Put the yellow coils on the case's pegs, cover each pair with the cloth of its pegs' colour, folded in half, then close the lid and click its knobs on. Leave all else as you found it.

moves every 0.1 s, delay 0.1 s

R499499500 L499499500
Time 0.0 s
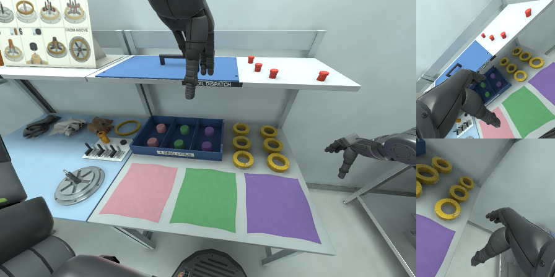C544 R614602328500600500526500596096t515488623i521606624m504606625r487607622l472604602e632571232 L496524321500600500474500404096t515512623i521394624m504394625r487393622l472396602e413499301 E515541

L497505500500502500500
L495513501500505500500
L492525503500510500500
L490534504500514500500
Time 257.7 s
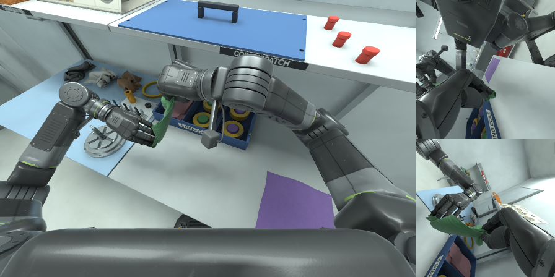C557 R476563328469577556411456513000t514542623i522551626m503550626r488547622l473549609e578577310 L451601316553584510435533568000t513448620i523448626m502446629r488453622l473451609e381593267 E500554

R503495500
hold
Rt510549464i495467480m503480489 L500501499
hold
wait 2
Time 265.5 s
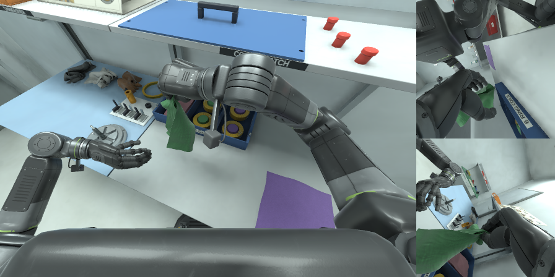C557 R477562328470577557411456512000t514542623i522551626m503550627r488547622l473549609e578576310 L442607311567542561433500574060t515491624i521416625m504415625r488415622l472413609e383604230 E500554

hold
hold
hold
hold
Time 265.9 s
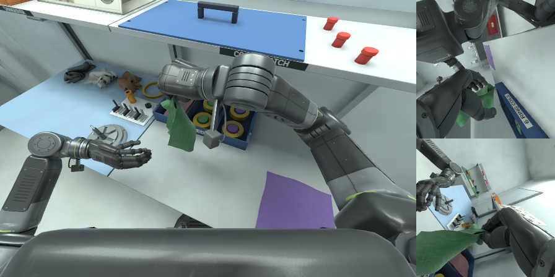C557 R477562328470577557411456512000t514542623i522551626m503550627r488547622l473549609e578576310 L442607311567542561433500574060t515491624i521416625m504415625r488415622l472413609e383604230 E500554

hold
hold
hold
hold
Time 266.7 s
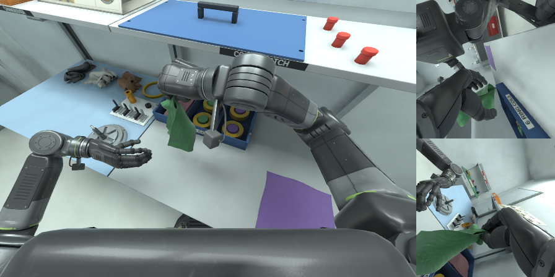C557 R477562328470577557411456512000t514542623i522551626m503550627r488547622l473549609e578576310 L442606312570541558436500577075t515498625i521408626m504409625r487408622l472407608e382604234 E500554

L504492508502513496500i500491499r500491500
L505492508502513496500i500494499r500493500l500493496
L505491508502513497500
L505491508502513497500
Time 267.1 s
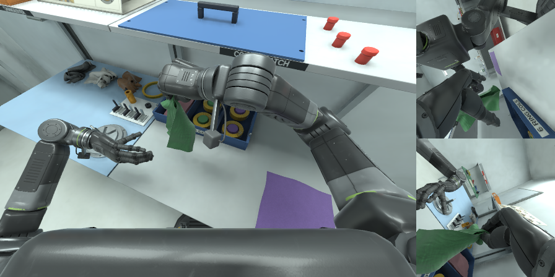C557 R477562328470577557411456512000t514542623i522551626m503550627r488547622l473549609e578576310 L444603315582536546451501587096t515512623i521396625m504394625r487394622l473400604e383604245 E500554

L505491508502512497500l499496498
L505492508502512496500
L505492508502513496500
L505492508502513496500
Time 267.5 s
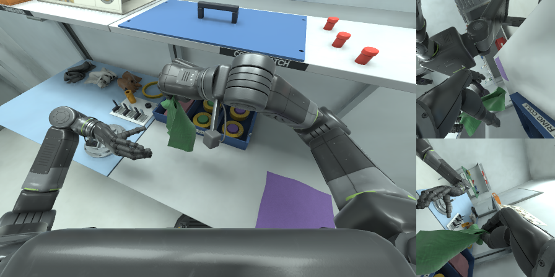C557 R477562328470577557411456512000t514542623i522551626m503550627r488547622l473549609e578576310 L446600317590530532467501594096t515512623i521394624m504394625r487393622l472396602e386604257 E500554

L505492506502511497500
L504494505501508498500e504497518
L503496502501505499500
L501498500
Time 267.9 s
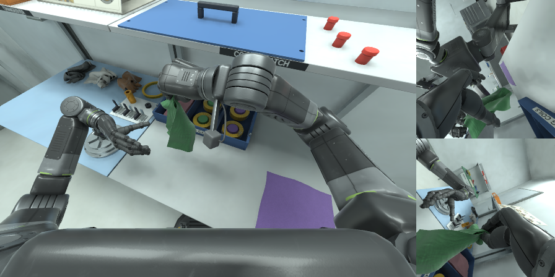C557 R477562328470577556411456512000t514542623i522551626m503550627r488547622l473549609e578576310 L447597319594526520479500598096t515512623i521394624m504394625r487393622l472395602e388604263 E500554

hold
hold
hold
hold
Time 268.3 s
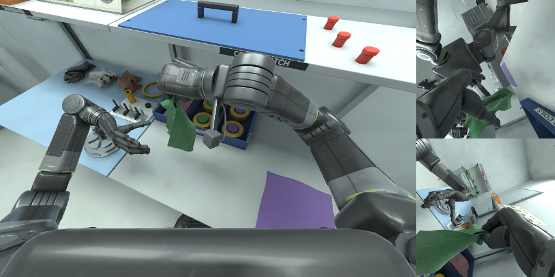C557 R477562328470577556411456512000t514542623i522551626m503550627r488547622l473549609e578576310 L447597319595526518481500598096t515512623i521394624m504394625r487393622l472395602e388603264 E500554

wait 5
L506500500
L511502501
L516503503
L518504503
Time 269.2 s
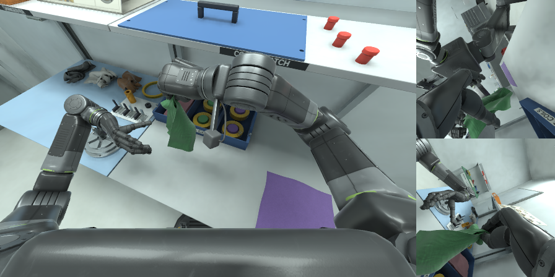C557 R477562328470577556411456512000t514542623i522551626m503550627r488547622l473549609e578576310 L450598320595526518481500598096t515512623i521394624m504394625r487393622l472395602e390604265 E500554

L520505504
L521505503
L521504503
L520504503
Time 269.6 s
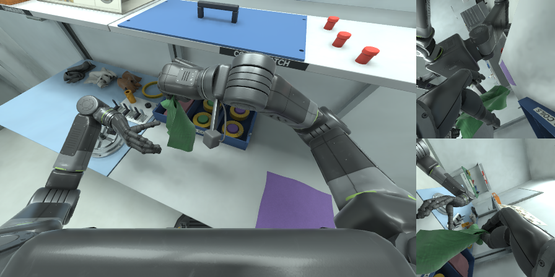C557 R477562328470577556411456512000t514542623i522551626m503550627r488547622l473549609e578576310 L457600321595526518481500598096t515512623i521394624m504394625r487393622l472395602e394607268 E500554

L520505503
L520505503
L518504503
L514503502
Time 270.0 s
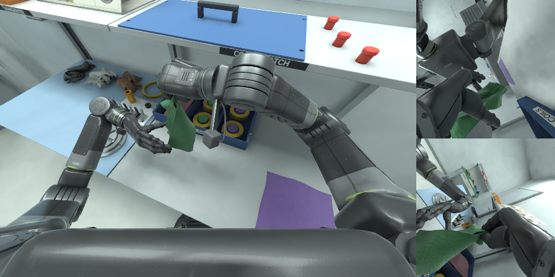C557 R477562328470577556411456512000t514542623i522551626m503550627r488547622l473549609e578576310 L465602323595526518481500598096t515512623i521394624m504394625r487393622l472395602e398609270 E500554

L508501501
hold
hold
hold
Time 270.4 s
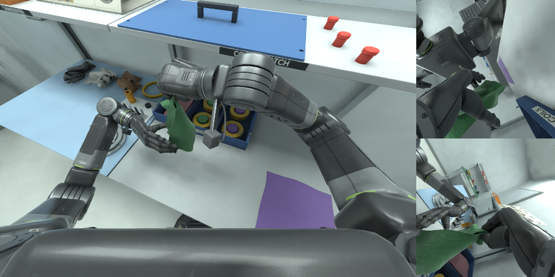C557 R477562328470577556411456512000t514542623i522551626m503550627r488547622l473549609e578576310 L468603323595526518481500598096t515512623i521394624m504394625r487393622l472395602e399610270 E500554

Lt500492501i500507501m500503500r500503500l500502501
L501499499t500491501i500509501m500505500r500505500l500503502
Lt500492501i500508501m500505500
Lt500494500i500506500m500505500r500504500
Lt500494500i500505500m500505500r500504500l500503502
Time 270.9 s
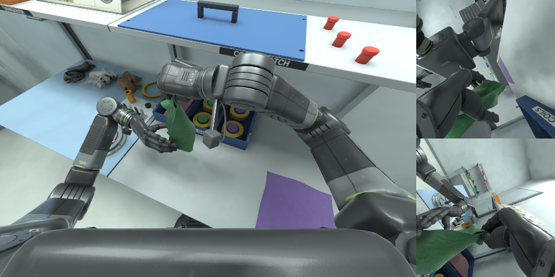C557 R477562328470577556411456512000t514542623i522551626m503550627r488547622l473549609e578576310 L468603323595526518481500598087t515503624i521403625m504399625r487398622l472398604e399610270 E500554

Lt500495500i500505500m500505500r500504500l500504502
Lt500494500i500505500m500505500r500504500
Lt500493500i500505500m500505500r500504500l500502501
Lt500494500i500505500m500505500r500504500l500502501
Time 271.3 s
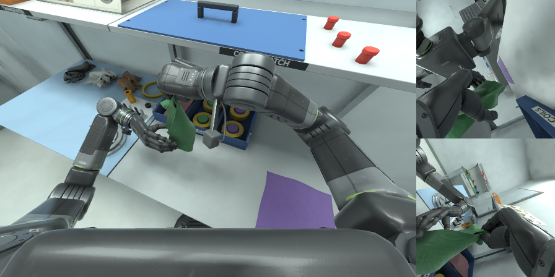C557 R477562328470577556411456512000t514542623i522551626m503550627r488547622l473549609e578576310 L468603323595526518481500598073t515496624i521410625m504405625r488403622l472402606e399610270 E500554

Lt500495500i500505500m500505500r500504500
Lt500495500i500505500m500505500r500504500l500503501
Li500505500m500505500r500504500l500503501
Lt500496500i500505500m500505500r500504500
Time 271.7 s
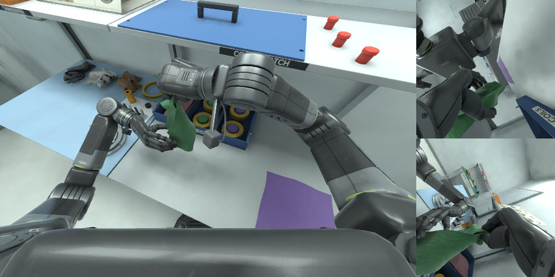C557 R477562328470577556411456512000t514542623i522551626m503550627r488547622l473549609e578576310 L468603323595526518481500598061t515489624i521416625m504411625r488408622l472405607e399610270 E500554

Lt500497500i500505500m500505500r500504500l501504502
Lt500497500i500505500m500505500r500505500l501509502
Lt500497500i500505500m500505500r500505500l500510502
Lt500497500i500505500m500505500r500505500
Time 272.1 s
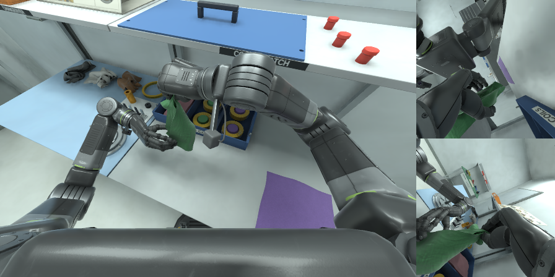C557 R477562328470577556411456512000t514542623i522551626m503550627r488547622l473549609e578576310 L468603323595526518481500598051t515486624i521422625m504417625r488413622l473413609e399610270 E500554

Lt500497500i500505500m500505500r500505500l500504500
Lt500497500i500505500m500505500r500505500l500504500
Lt500497500i500505500m500505500r500505500
Lt500497500i500505500m500505500r500505500l500504500
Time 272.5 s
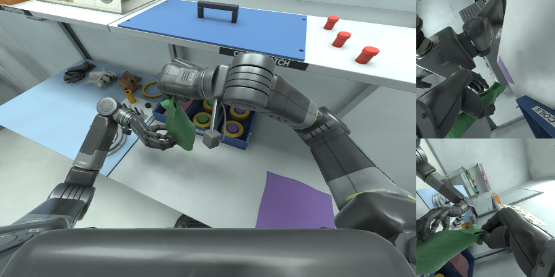C557 R477562328470577556411456512000t514542623i522551626m503550627r488547622l473549609e578576310 L468603323595526518481500598041t515482624i521429625m504424625r488420622l472419610e399610270 E500554

Lt500497500i500505500m500505500r500505500l500504500
Lt500496500i500505500m500505500r500505500
Lt500496500i500505500m500505500r500505500l500504500
Lt500496500i500505500m500505500r500506500l500504500
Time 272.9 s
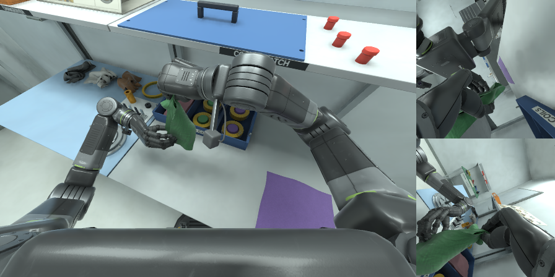C557 R477562328470577556411456512000t514542623i522551626m503550627r488547622l473549609e578576310 L468603323595526518481500598031t515478624i521435625m504430625r488426622l472424610e399610270 E500554

Lt500496500i500505500m500505500r500506500l500504500
Lt500496500i500505500m500505500r500506500l500504500
Lt500496500i500505500m500505500r500506500l500505500
Lt500496500i500505500m500505500r500506500l500505500
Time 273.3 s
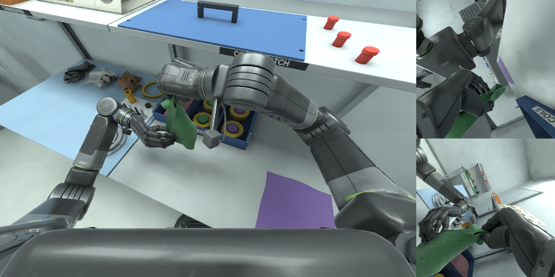C557 R477562328470577556411456512000t514542623i522551626m503550627r488547622l473549609e578576310 L468603323595526518481500598021t515474624i521441626m504436625r488433622l472429610e399610270 E500554

Lt500496500i500506500m500505500r500506500l500505500
Lt500495500i500506500m500505500r500506500l500506500
Lt500495500i500506500m500505500r500506500l500506500
Lt500495500i500506499m500505500r500506500l500506500
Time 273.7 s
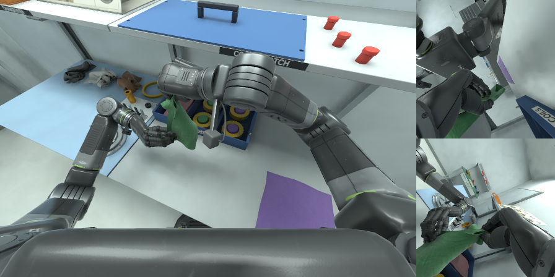C557 R477562328470577556411456512000t514542623i522551626m503550627r488547622l473549609e578576310 L468603323595526518481500598009t515469624i521447626m504442625r488441622l472436610e399610270 E500554

Lt500495500i500505499m500505500r500506500l501506500
Lt499495500m500505500r500506500l501506500
Lt500494500i500503499m500506500r500506499l500506500
Lt500493499m500506499r500506499l500506500
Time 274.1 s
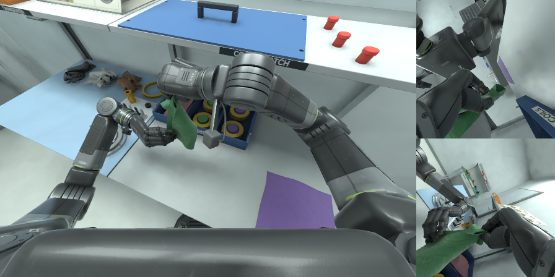C557 R477562328470577556411456512000t514542623i522551626m503550627r488547622l473549609e578576310 L468603323595526518481500598002t515466625i521450625m504447626r488447622l473442610e399610270 E500554

Lt500495499i500502499m500503499l500506500
Lt502473489i498515494m501507496l500505499
Lt506455475i497526487m501513493
Lt509446461i497534480m501517490
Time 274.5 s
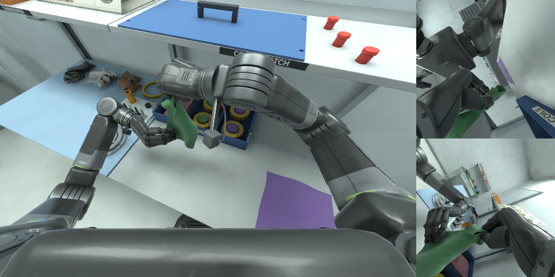C557 R477562328470577556411456512000t514542623i522551626m503550627r488547622l473549609e578576310 L468603323595526518481500598000t515464625i520449626m504450626r488452621l472449610e399610270 E500554

hold
hold
Li496533480
Lt509445461m501517490
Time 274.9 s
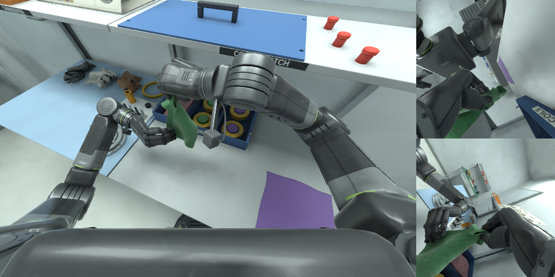C557 R477562328470577556411456512000t514542623i522551626m503550627r488547622l473549609e578576310 L468603323595526518481500598000t516463625i521449626m505451626r488453621l472451609e399610270 E500554

hold
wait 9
R501499500
R501501501 L500499497498498501500
R501503502 L499498495496497503500
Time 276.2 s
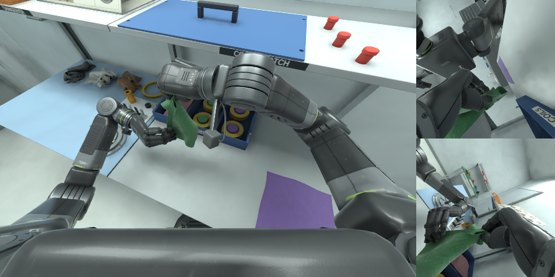C557 R477562328470577556411456512000t514542623i522551626m503550627r488547622l473549609e578576310 L468603323595526518481500598000t516463625i522449626m504452626r488453621l472451609e399610270 E500554

R501505504499501500500 L498498493494496505500
R500506505498501499500 L497497492493496506500
R500508507498501499500 L496497491491494507500e486494491
R499510508498500499500 L496496490490493507500e485493489
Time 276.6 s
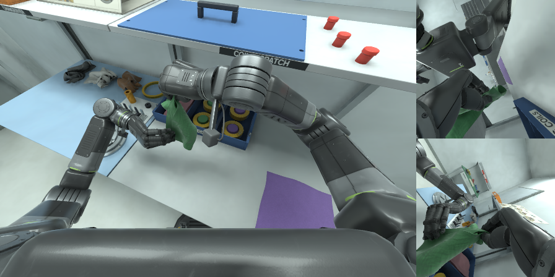C557 R476564330471578555411457514000t514542623i522551626m503550627r488547622l473549609e578578309 L466603321592534521475507597000t516463625i522449626m504452626r488453621l472451609e395608267 E500554

R500512509497501499500 L496496489489493508500
R500512508497501499500 L496496488489493508500
R500512508497501499500 L496496489489493508500i495534479
R500511508 L497496490489492508500
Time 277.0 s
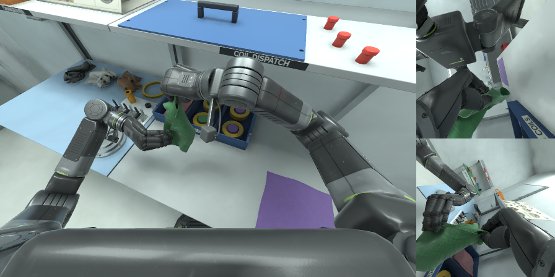C557 R476569334473581553410459516000t514542623i522551626m503550627r488547622l473549609e578580309 L464602317585547524465517592000t516463625i522449626m504452626r488453621l472451609e390605263 E500554

R500511508498501500500 L497495491489493508500
R500512508498501500500 L497495491489493508500
R499512507498501499500 L497495491488493508500
R499512507498501499500 L497495491488492509500
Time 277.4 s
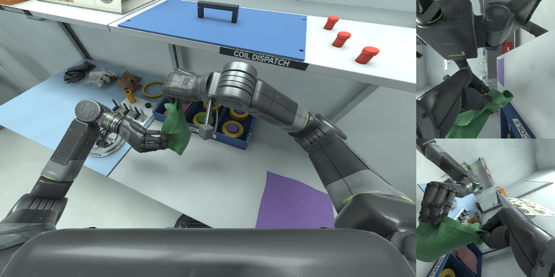C557 R475575337474582550410460519000t514542623i522551626m503550627r488547622l473549609e578582308 L462601314577560524453526585000t516462625i522448626m504452626r488453621l472451609e385602261 E500554

R499512507498501499500 L497495491489492509500
R500513507 L497495492489493508500
R500513506498500500500 L497494492489493508500
R500513506498500500500 L497494492489493508500
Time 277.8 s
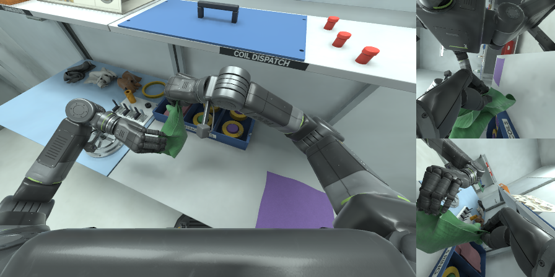C557 R475580340475584549410462520000t514542623i522551626m503550627r488547622l473549609e578584307 L460600310567572521442532575000t516462625i522448626m504452626r488453621l472451609e381598259 E500554

R500512506498501499500 L497494492489492508500
R500513506 L496494492489492508500
R499513505499501499500 L496493493489493509500
R499514505498500500500 L497493493489493509500
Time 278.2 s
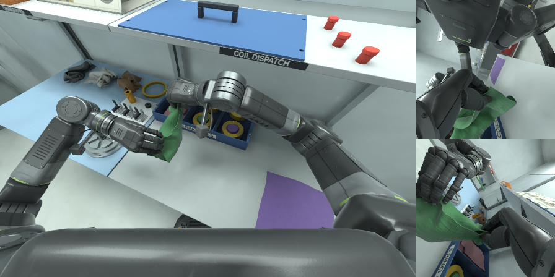C557 R474585343477585547410463522000t514542623i522551626m503550627r488547622l473549609e578586306 L458598307556582516431535563000t516462625i522448626m504452626r488453621l472451609e377593259 E500554

R499513505498500500500 L498493494489493508500
R500513505 L498493494489493508500
R500511504499501499500 L498493495490493507500
R500509504 L498494496492494507500
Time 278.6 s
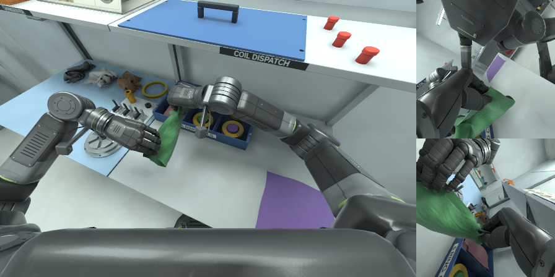C557 R474591345477586545410464523000t514542623i522551626m503550627r488547622l473549609e577588305 L456596305544589507421535550000t516462625i522448626m504452626r488453621l472451609e375588260 E500554

R500507503 L498496497493496505500
R500505502499500500500 L499497497495497504500
R501502501 L500498498497498502500
hold
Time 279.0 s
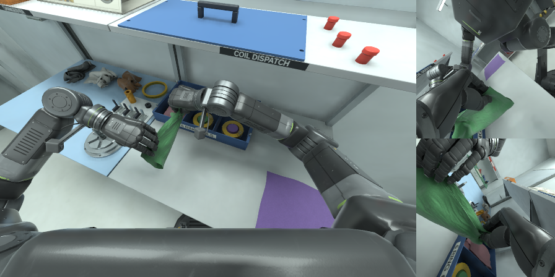C557 R474594346478587544409465524000t514542623i522551626m503550627r488547622l473549609e577589304 L455595304539592502416534543000t516462625i522448626m504452626r488453621l472451609e374586260 E500554

R501499500
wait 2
R501500499498500501500 L501496500498499500500
R501500498495500502500 L501492500496499501500
R500501497492501503500 L501489500494499501500
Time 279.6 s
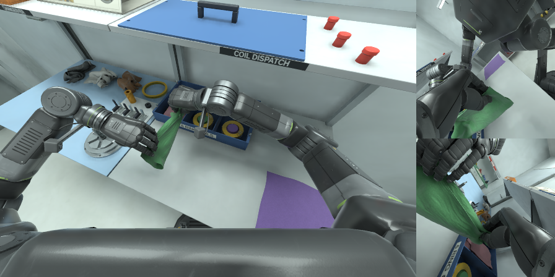C557 R473594346477588542410465525000t514542623i522551626m503550627r488547622l473549609e577589304 L455594304538592501416534541000t516462625i522448626m504452626r488453621l472451609e374586261 E500554

R500501496490501504500 L501487501492498501500
R499502494488501505500 L500484501490497501500
R499502494486501506500 L500481501488497502500
R498502494485501507500 L500480501488497502500
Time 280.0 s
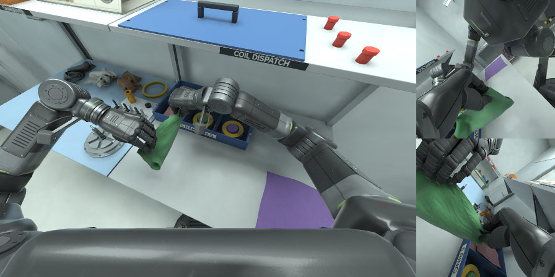C557 R473596344473592529412464531000t514542623i522551626m503550627r488547622l473549609e577591304 L454589304537593491414538535000t516462625i522448626m504452626r488453621l472451609e375584266 E500554

R499502494485501507500 L500481502487497502500
R499501494485501506500 L500481502487497502500
R499502494485502506500 L501481502487497502500
R498502493485502506500 L501481502488497501500
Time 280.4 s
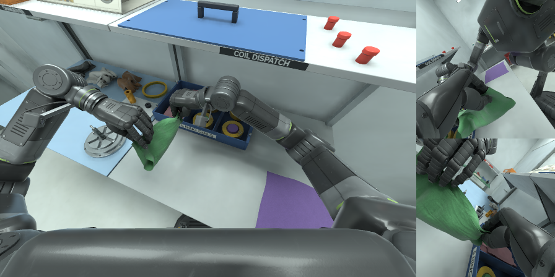C557 R472597342466593513415463539000t514542623i522551626m503550627r488547622l473549609e576592303 L454583304535591478412540526000t516462625i522448626m504452626r488453621l472451609e376583270 E500554

R499502493485502506500 L501482503488497501500
R499502493485501506500 L501483503488497502500
R499502493485501507500 L502483504488497502500
R498502493485501507500 L502483504487497502500e502492510
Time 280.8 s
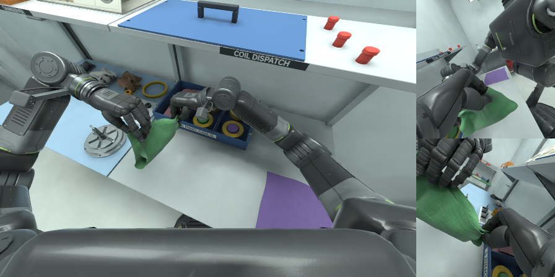C557 R470598339458591495419466548000t514542623i522551626m503550627r488547622l473549609e575595301 L454576305534587464410542515000t516462625i522448626m504452626r488453621l472451609e378581274 E500554

R498501493485501506500 L502483505487497502500
R498501492485501506500 L501484505488496502500
R498501492485501506500 L502485505488497501500
R498502492485502506500 L502485506488497501500
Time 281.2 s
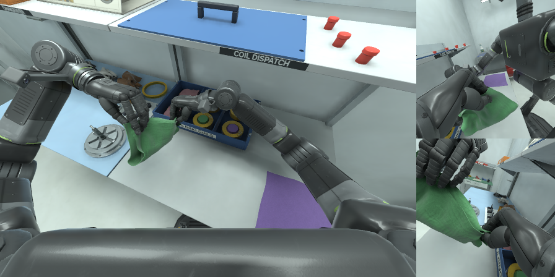C557 R469599335450584477423469556000t514543623i522551626m503550627r488547622l473549609e574598299 L454570307534580451409541504000t516462625i522448626m504452626r488453621l472451609e379579279 E500554

R499501492485502506500 L503484506487497502500
R499502492485501506500 L503485507487497502500
R498501492485501507500 L503485506488497502500
R498501492485501506500 L503486507488497502500
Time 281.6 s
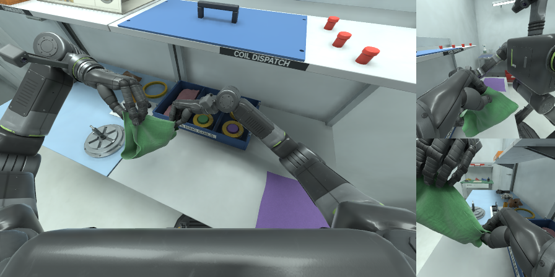C557 R468599332443573462427476563000t514543623i522551626m503550627r488547622l473549609e573602296 L455564309534571439408539493000t516462625i522448626m504452626r488453621l472451609e381577283 E500554

R498502491485502506500 L502486506488497502500
R498502491487501505500 L502487506489497501500
R498501492489501505500 L502488505491497501500
R499500494491501504500 L502490504492498501500
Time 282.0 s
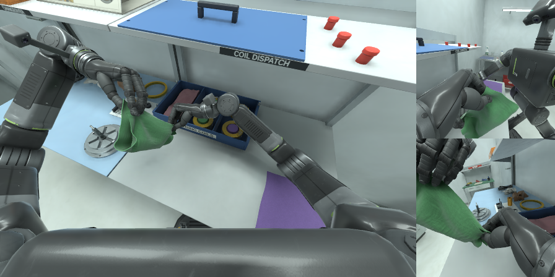C557 R466599328436558449430483569000t514543623i522551626m503550627r488547622l473549609e572606292 L455558312536560429408534483000t516462625i522448626m504452626r488453621l472451609e383576286 E500554

R500500496493501503500 L502493502494499501500
hold
L501497499
hold
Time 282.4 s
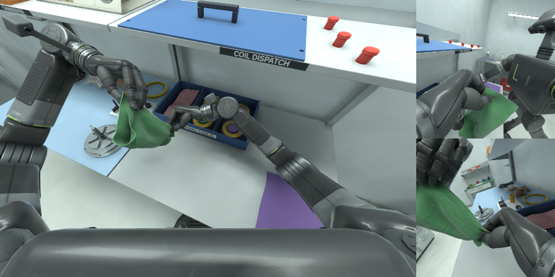C557 R465599327434551445431487571000t514543623i522551626m503550627r488547622l473549609e571608291 L456556313536556425408532479000t516462625i522448626m504452626r488453621l472451609e384575287 E500554

L501498499
hold
Rt510547466i495468481m503482488r500502500l499501500
Rt505528487i498487495m501499497r498516503l494514503
Rt501482504i500524503m500531501r497537504l495535502
Rt501451502i500542502m500548499r499546501l500544497
Rt502443499i497548498m502543497r500539497l503533494
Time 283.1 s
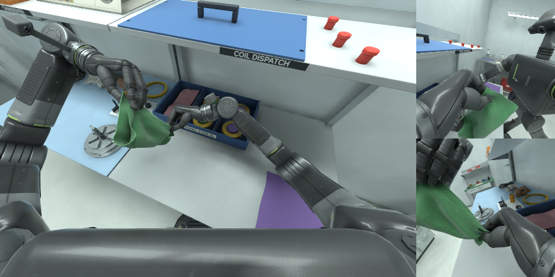C557 R465599327434551445431487571008t514540625i523560628m503566628r485571626l467572613e571608291 L456555313536556425408532479000t516462625i522448626m504452626r488453621l472451609e384575287 E500554

Rt501460497i498534496m501523497r502522496
Rt500486497m501509498r502510497l502509496 L501499499
Rl502506497
hold
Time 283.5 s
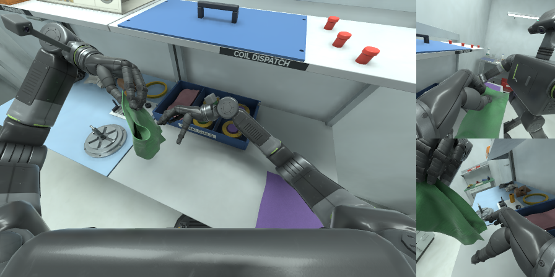C557 R465600327434551445431487571094t515491624i521598627m504601626r487602622l471598606e571608291 L456555313536556425408532479000t516462625i522448626m504452626r488453621l472451609e384575287 E500554

Rt500501500
hold
R502498500
R503497501
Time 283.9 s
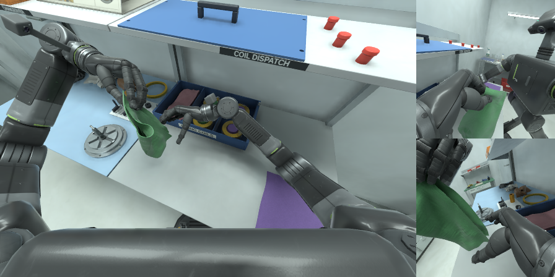C557 R465600327434551445431487571093t515492624i521598627m504602625r488603622l472601604e571608291 L456555313536556425408532479000t516462625i522448626m504452626r488453621l472451609e384575287 E500554

R505496502
R506495503
R507495503
R507495504
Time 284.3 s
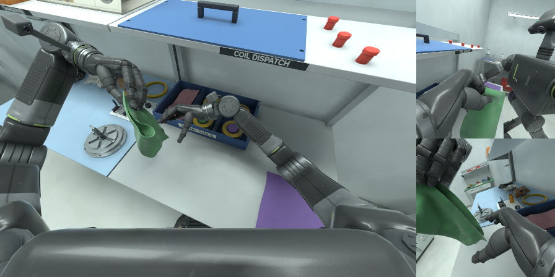C557 R467598328434551445431487571093t515492624i521598626m504602625r488603622l472601604e572607292 L456555313536556425408532479000t516462625i522448626m504452626r488453621l472451609e384575287 E500554

R506495504
R506494504
R506494503
R506494503
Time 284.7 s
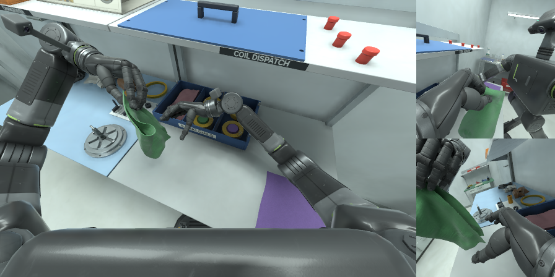C557 R469597330434551445431487571093t515492624i521598626m504602625r488603622l472601604e573606292 L456555313536556425408532479000t516462625i522448626m504452626r488453621l472451609e384575287 E500554

R505495503
R505496502
R504498501
R503498500
